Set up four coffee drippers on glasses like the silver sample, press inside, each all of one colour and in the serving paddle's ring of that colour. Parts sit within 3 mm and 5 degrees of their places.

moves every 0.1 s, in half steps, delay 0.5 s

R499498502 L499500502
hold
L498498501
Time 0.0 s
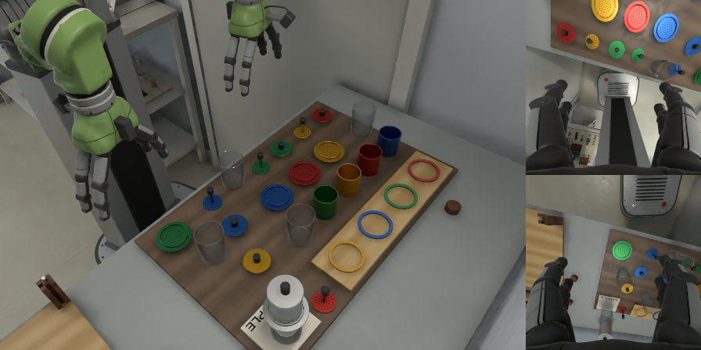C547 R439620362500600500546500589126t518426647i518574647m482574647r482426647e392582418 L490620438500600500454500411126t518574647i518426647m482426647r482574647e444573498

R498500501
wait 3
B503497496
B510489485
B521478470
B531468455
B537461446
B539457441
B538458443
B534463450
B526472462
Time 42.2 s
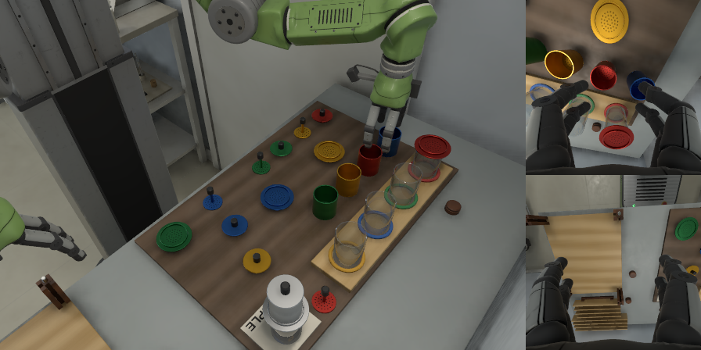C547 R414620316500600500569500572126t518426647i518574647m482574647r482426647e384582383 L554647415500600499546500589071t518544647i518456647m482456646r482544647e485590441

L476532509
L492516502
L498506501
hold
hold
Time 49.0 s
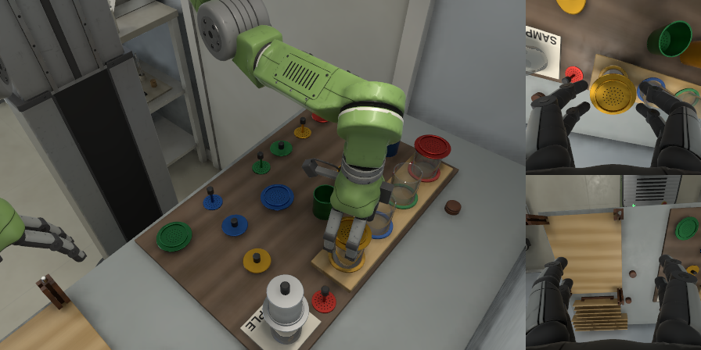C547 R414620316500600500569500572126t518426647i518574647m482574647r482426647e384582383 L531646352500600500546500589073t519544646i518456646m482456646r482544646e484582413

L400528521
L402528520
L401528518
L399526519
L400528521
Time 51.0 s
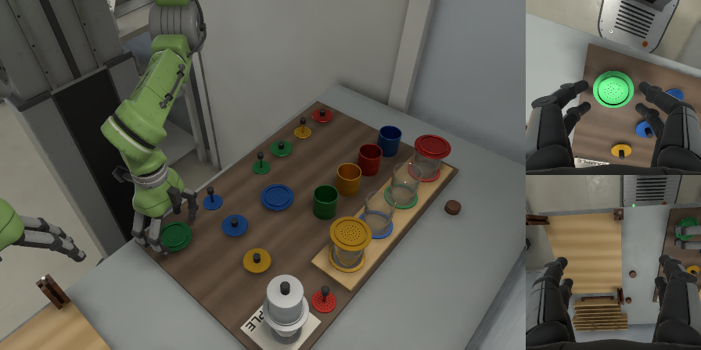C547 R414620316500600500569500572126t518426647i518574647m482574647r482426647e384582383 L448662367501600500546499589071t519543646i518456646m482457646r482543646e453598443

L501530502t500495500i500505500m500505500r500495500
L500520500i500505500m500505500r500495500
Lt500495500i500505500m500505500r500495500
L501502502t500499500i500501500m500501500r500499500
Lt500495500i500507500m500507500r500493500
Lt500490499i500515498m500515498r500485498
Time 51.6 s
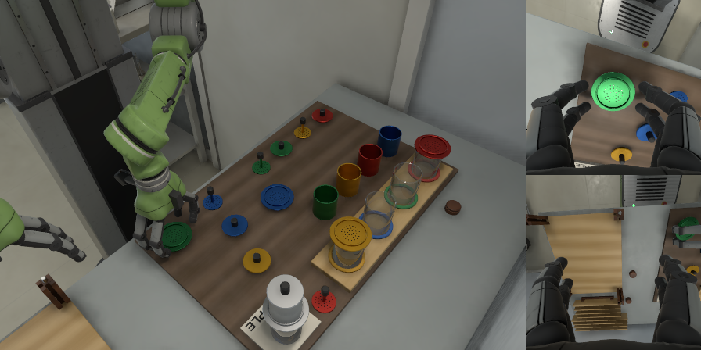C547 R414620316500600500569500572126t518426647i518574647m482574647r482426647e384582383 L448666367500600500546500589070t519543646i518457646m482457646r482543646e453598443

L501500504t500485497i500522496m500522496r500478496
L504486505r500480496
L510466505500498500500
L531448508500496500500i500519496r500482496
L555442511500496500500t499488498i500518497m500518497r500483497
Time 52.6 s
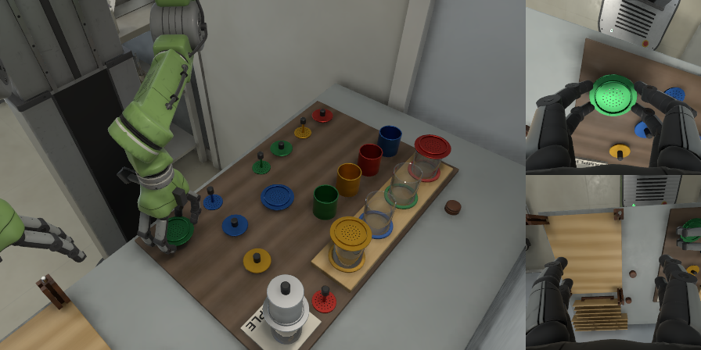C547 R414620316500600500569500572126t518426647i518574647m482574647r482426647e384582383 L450663367500600500546500589057t519536646i518464646m482463646r482536646e453598444

L604480520499484498500
L604480520499484498500
L604482520501484498500
L604482520501484498500
L604480520501484498500
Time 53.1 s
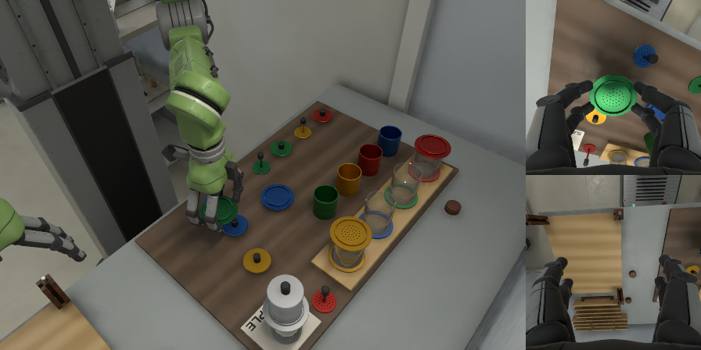C547 R414620316500600500569500572126t518426647i518574647m482574647r482426647e384582383 L475653371499600500537500593057t519536646i518463646m482463646r482536646e455597446

L602480521500484500500
L602480521500482500500
L602480521501484498500
L602480521501484498500
L602480521499486498500
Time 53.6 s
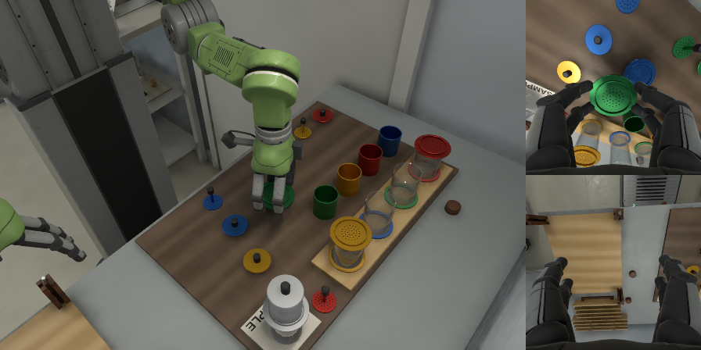C547 R414620316500600500569500572126t518426647i518574647m482574647r482426647e384582383 L502648376500600500524500597057t519536646i518463646m482463646r482536646e461596440

L602480521499486498500
L599480519499486498500
L599484519501488498500
L593492519501490498500
L580500517499492498500
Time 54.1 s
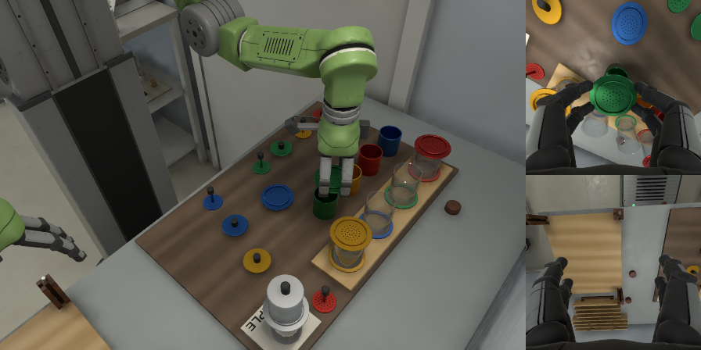C547 R414620316500600500569500572126t518426647i518574647m482574647r482426647e384582383 L529643381499600500509500600057t519536646i518463646m482463646r482536646e474592433

L553510512
L527516507
L507512502
hold
hold
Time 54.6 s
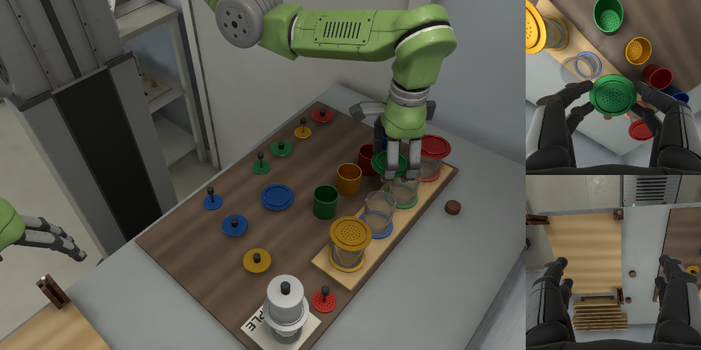C547 R414620316500600500569500572126t518426647i518574647m482574647r482426647e384582383 L554640385500600500498500600057t519536646i518463646m482463646r482536646e492584427

hold
L498500501
hold
hold
L498506501
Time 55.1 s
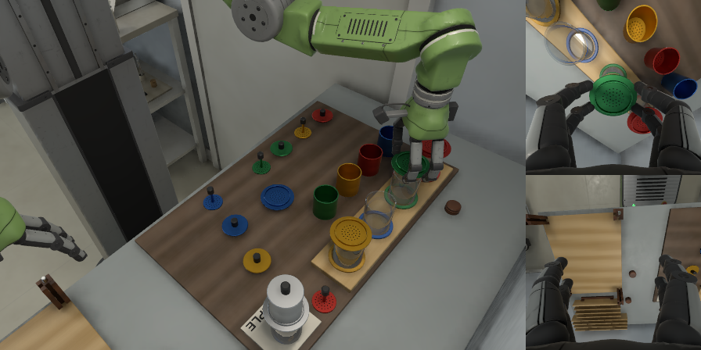C547 R414620316500600500569500572126t518426647i518574647m482574647r482426647e384582383 L564643387500600500496500600057t519536646i518463646m482463646r482536646e498581426

L498514501
L498520501
L498522501t500491499i500513498m500514498r500487498
L498514501t500497500i500505500m500505500r500496500
L499506502t500501500i500499500m500499500r500501500
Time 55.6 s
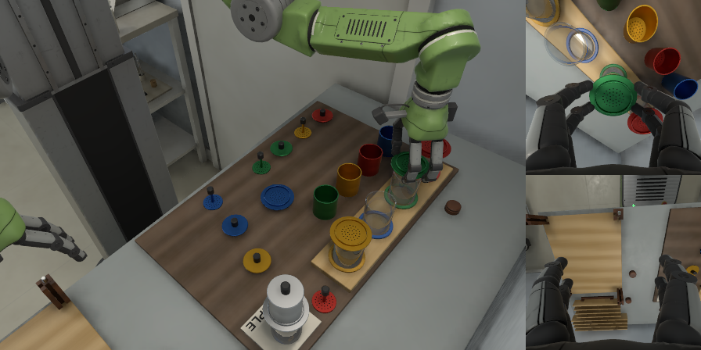C547 R414620316500600500569500572126t518426647i518574647m482574647r482426647e384582383 L564643387500600500496500600057t519536646i518463646m482463646r482536646e497581426

L499500502t500501500i500499500m500499500r500501500
Lt500502500i500498500m500498500r500502500
Lt500502500i500498500m500498500r500502500
Lt500506500i500494500m500494500r500506500
Lr500506500
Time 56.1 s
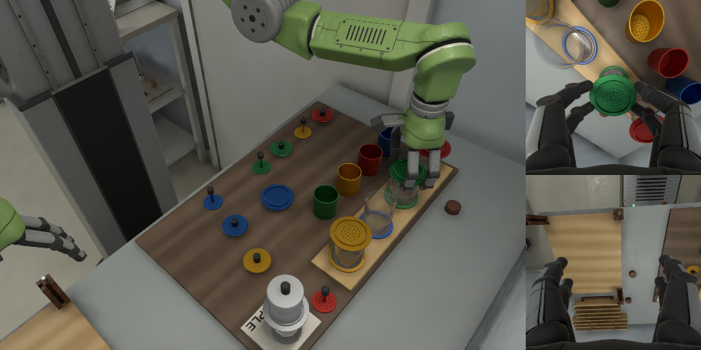C547 R414620316500600500569500572126t518426647i518574647m482574647r482426647e384582383 L564648387500600500496500600058t519537647i518463646m482463647r482536646e498582426

Lm500496500
hold
hold
hold
L494480502
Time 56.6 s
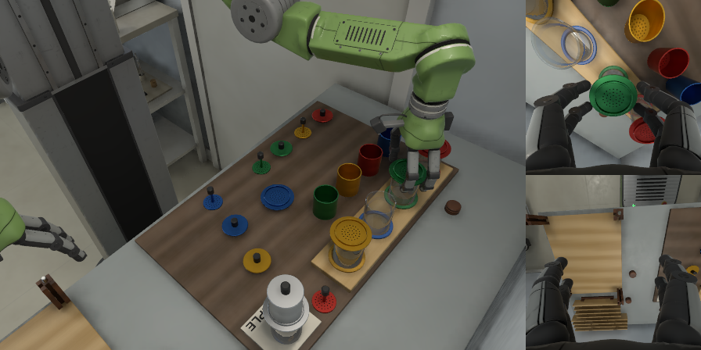C547 R414620316500600500569500572126t518426647i518574647m482574647r482426647e384582383 L564648387500600500496500600067t519542647i518459647m482458647r482541647e497582426

L484464503500502500500t500499500i500502500m500502500r500498500
L453460503500508500500i500501500m500501500r500499500
L422470504500514500500
L400490506501520502500
L388508507501526502500
L385522506502530501500
L387526506502532501500
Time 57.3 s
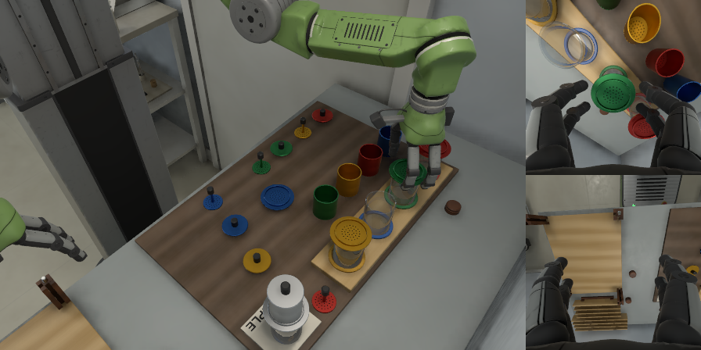C547 R414620316500600500569500572126t518426647i518574647m482574647r482426647e384582383 L563644387500600500496500600072t519544647i518456647m482456647r482544647e496582427

L387526506501532502500
L388526507499530502500
L390532507500528500500
L394538508500524500500
L412550507501518502500
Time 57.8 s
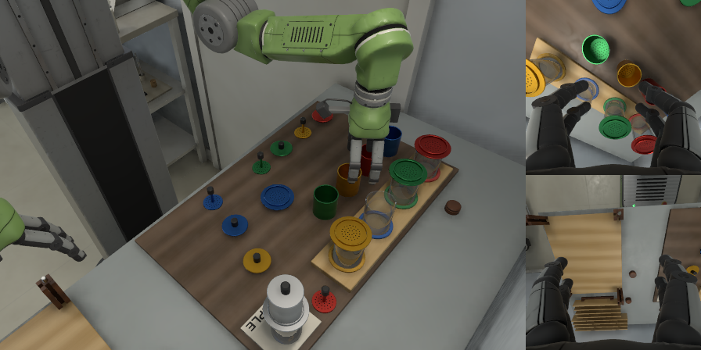C547 R414620316500600500569500572126t518426647i518574647m482574647r482426647e384582383 L538643388501600500516500599071t519543647i518457647m482457647r482544647e477591435

L435558504499512502500
L463552502
L485538500
L496520501
hold
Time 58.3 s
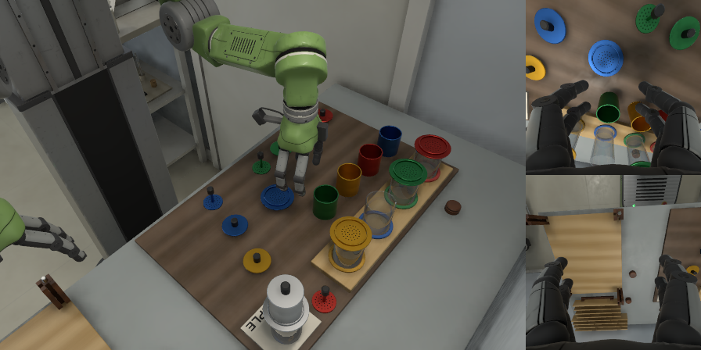C547 R414620316500600500569500572126t518426647i518574647m482574647r482426647e384582383 L509651390501600500541499591071t519543647i518457647m482457647r482544647e458596447

L499500502500500500500
hold
L498500501
L501514502
L501528502t500497500i500503500m500503500r500497500
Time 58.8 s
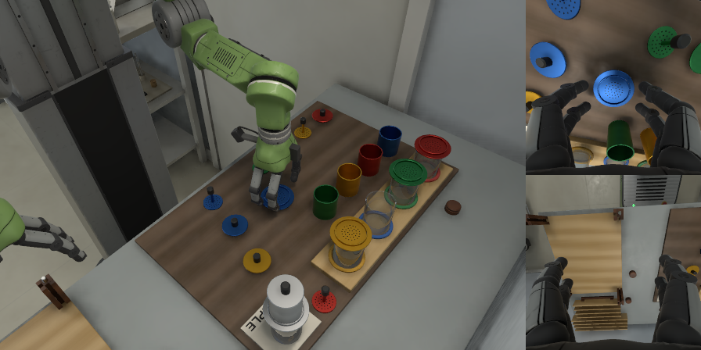C547 R414620316500600500569500572126t518426647i518574647m482574647r482426647e384582383 L500662390500600500546500589071t519543647i518457647m482457647r482544647e454598452

L501528502t500495500i500505500m500505500r500495500
L499520502i500505500r500495500
L499510502t500495500i500505500m500505500r500495500
Lt500499500i500501500m500501500r500499500
L499502502t500495499i500507499m500507499r500493499
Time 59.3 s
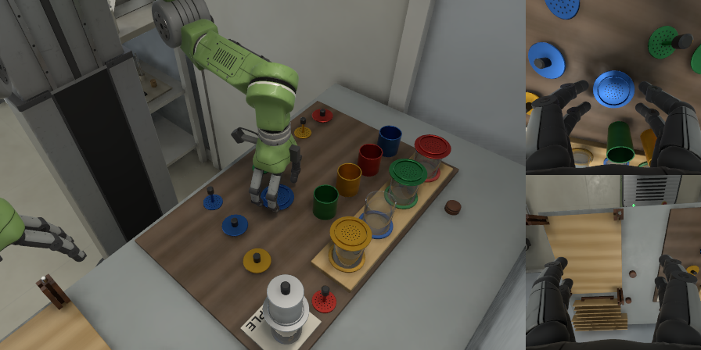C547 R414620316500600500569500572126t518426647i518574647m482574647r482426647e384582383 L500664390500600500546500589071t519543647i518457647m482457647r482544647e454598452

Lt500490499i500515498m500515498r500485498
L499500502t500485497i500522496m500523496r500479496
L499484502
L501464502
L504438499m500519496
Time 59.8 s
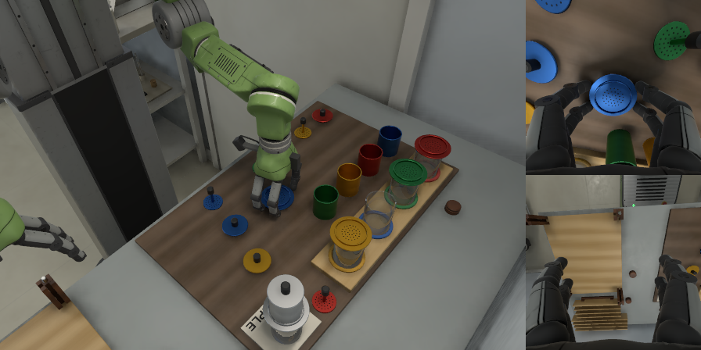C547 R414620316500600500569500572126t518426647i518574647m482574647r482426647e384582383 L500668390500600500546500589062t519538647i518461646m482461647r482539647e454598452

L510422497500502500500t499488498i500518497m500518497r500483497
L533420486500504500500
L559432475500504500500t499489498i500517497m500517497r500484497
L579450465501506502500
L587466462502510501500
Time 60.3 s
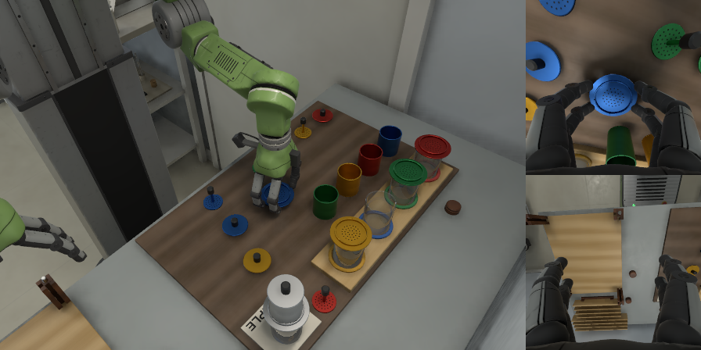C547 R414620316500600500569500572126t518426647i518574647m482574647r482426647e384582383 L500665390500600500546500589057t519536646i518464646m482464646r482536646e454598452

L591474461502512499500t500488498
L591478461499512498500
L591478461499512498500
L589480464499510498500
L584486465499508498500
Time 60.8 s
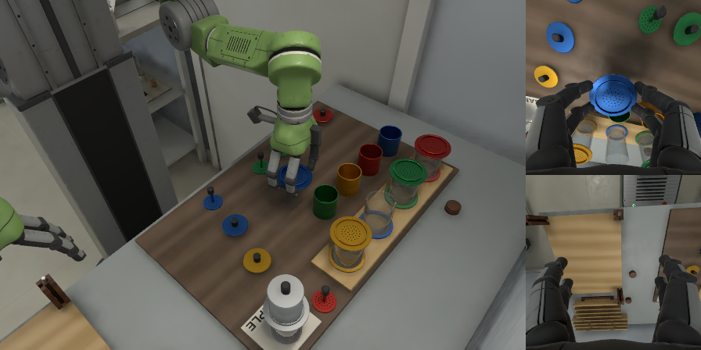C547 R414620316500600500569500572126t518426647i518574647m482574647r482426647e384582383 L509648387500600499548501588057t519536646i518463646m482463646r482536646e461595443

L573494471499508498500
L550502479
L528508488
L509508495
L500504500
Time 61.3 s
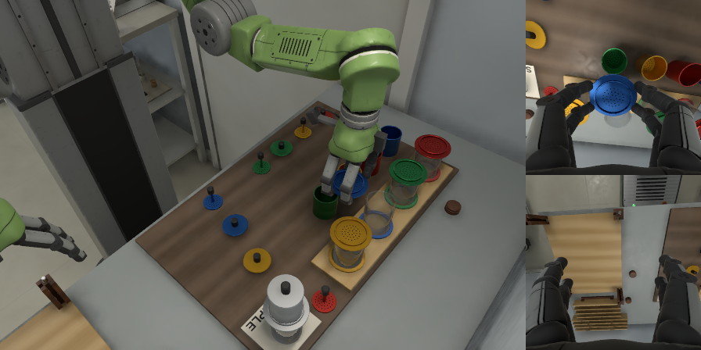C547 R414620316500600500569500572126t518426647i518574647m482574647r482426647e384582383 L533642376499600501557500582057t519536646i518463646m482463646r482536646e480588427

hold
hold
hold
hold
L501498502
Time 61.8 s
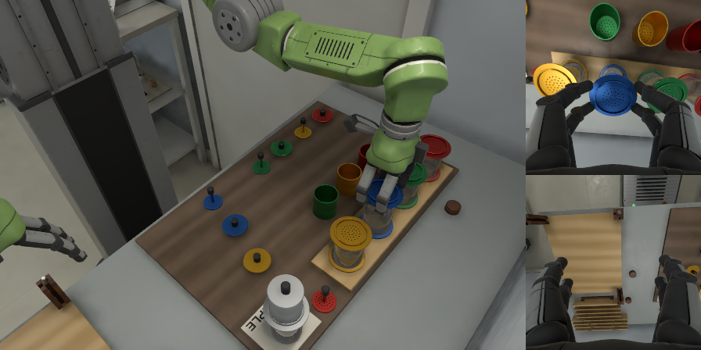C547 R414620316500600500569500572126t518426647i518574647m482574647r482426647e384582383 L548643369500600501561500580057t519536646i518463646m482463646r482536646e490582420

L498502501
L498510499
L496518499
L498522501
L499518502
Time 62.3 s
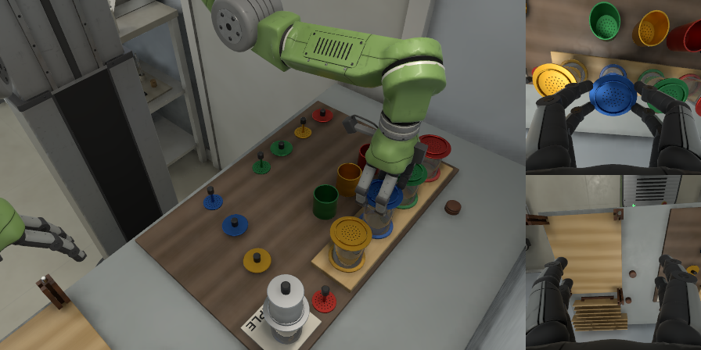C547 R414620316500600500569500572126t518426647i518574647m482574647r482426647e384582383 L548643369500600500561500580057t519536646i518463646m482463646r482536646e490582420

L501508504
Lt500494499i500509499m500509499r500492499
L499500502t500499500i500501500m500501500r500499500
L499500502t500501500i500499500m500499500r500501500
Lt500502500i500498500m500498500r500501500
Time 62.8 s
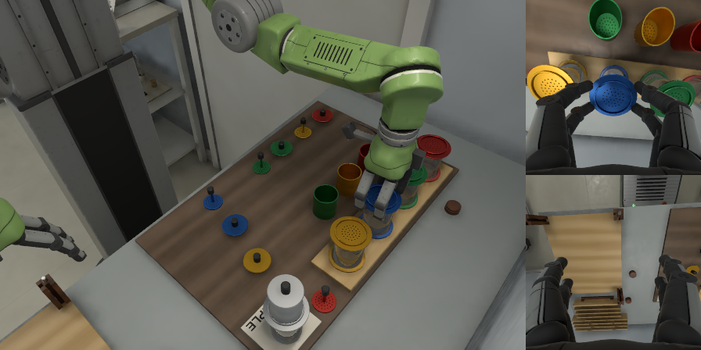C547 R414620316500600500569500572126t518426647i518574647m482574647r482426647e384582383 L548646369500600500561499580057t519536646i518463646m482463646r482536646e490583420

Lt500502500i500498500m500498500r500502500
Lt500503500i500498500m500498500r500503500
Lt500506500i500494500m500494500r500507500
Lt499505500i500495500m500495500r500506500
Lr500504500
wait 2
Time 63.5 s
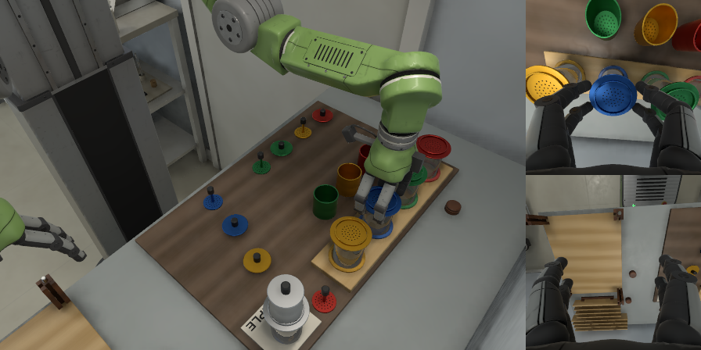C547 R414620316500600500569500572126t518426647i518574647m482574647r482426647e384582383 L548648369500600500561500580062t519539647i518461646m482461647r482539646e490583420

hold
L491486505
L481472512t500497500i500503500m500503500r500497500
L457470525t500491500i500509500m500509500r500491500
L435478535t500495500i500504500m500503500r500496500
L419492544t500495500i500507500m500507500r500492500
L418506547i500502500m500502500r500498500
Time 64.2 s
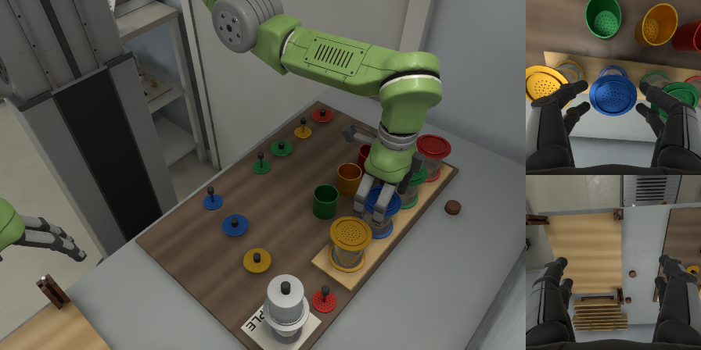C547 R414620316500600500569500572126t518426647i518574647m482574647r482426647e384582383 L548648369500600500561500580072t518544647i518456646m482456647r482544646e490583420

L430528539t500495500i500505500m500505500r500495500
L450546527501500502500t500495500i500505500m500505500r500496500
L473546516i500506499m500507499r500493499
L492534507t500491498i500515497m500515497r500485497
L499518502t500498500i500502500m500502500r500498500
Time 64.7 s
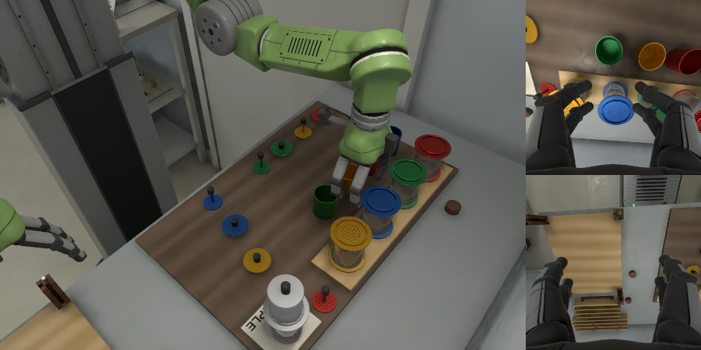C547 R414620316500600500569500572126t518426647i518574647m482574647r482426647e384582383 L536642376501600500561500580061t518538647i518461646m482461647r482538646e479589428

Lt500501500i500498501m500498501r500503501
Lr500507502
hold
L498502501
L498520501m500499500
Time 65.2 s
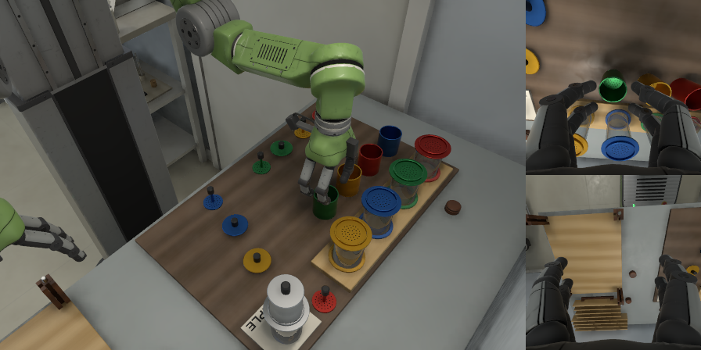C547 R414620316500600500569500572126t518426647i518574647m482574647r482426647e384582383 L524652382500600500561500580045t518531646i518470646m482470646r482529645e470594436

L498538499t500498500i500503500m500503500r500497500
L498536501t500492500i500508500m500505500r500491500
L498522501t500490500i500510500r500490500
L499508502t500496500i500505500m500505500r500495500
Lt500501500i500500501m500505500r500499500
